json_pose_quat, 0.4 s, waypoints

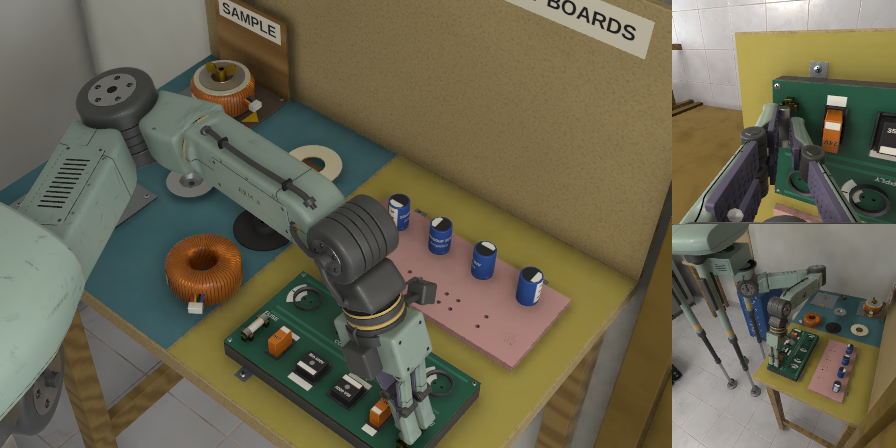R 468 -335 62, -7 -34 -94, 19 92 -34, 9. Base. Camera -123 -556 1008, 62 33 -71, 47 -88 0
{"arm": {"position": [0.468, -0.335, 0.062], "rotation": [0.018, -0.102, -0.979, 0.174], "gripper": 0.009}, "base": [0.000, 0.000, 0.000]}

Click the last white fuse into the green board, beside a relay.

{"arm": {"position": [0.468, -0.335, 0.055], "rotation": [0.025, -0.105, -0.979, 0.172], "gripper": 0.000}}
